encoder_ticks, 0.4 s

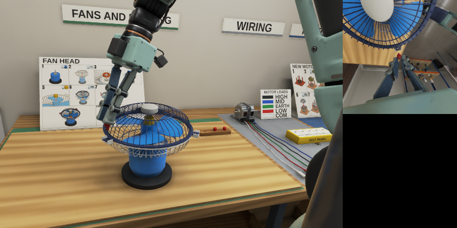R joints -30 22 -2 97 28 69 -115, 376 330 232, -29 33 -90, -75 -66 0, 12. Torso joints 330. Base. Camera -163 246 447, 93 -11 -36, -9 -99 7
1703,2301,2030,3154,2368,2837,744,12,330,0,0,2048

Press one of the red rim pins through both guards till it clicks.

1705,2309,2032,3161,2369,2822,737,0,330,0,0,2048
